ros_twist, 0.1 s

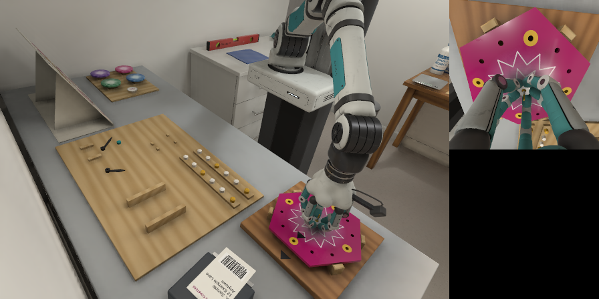R 494 491 864, 0 0 -100, 66 -75 0, 18, tips 0 -17 146, 13 -10 146, 13 11 146, -5 17 146, -17 -2 146. Base. Camera 975 635 1378, -56 -57 -60, -75 65 8

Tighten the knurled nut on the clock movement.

twist: {linear: {x: 0.000, y: 0.000, z: 0.000}, angular: {x: 0.00, y: 0.00, z: 0.00}}
gripper: {position: 0.005}
thumb: {thumb_x: 0.000, thumb_y: -0.051, thumb_z: 0.020}
index: {index_x: 0.060, index_y: -0.051, index_z: 0.030}
middle: {middle_x: 0.072, middle_y: 0.030, middle_z: 0.031}
ring: {ring_x: -0.017, ring_y: 0.071, ring_z: 0.030}
little: {little_x: -0.070, little_y: 0.031, little_z: 0.030}
cmd_vel: {linear: {x: 0.000, y: 0.000}, angular: {z: 0.00}}
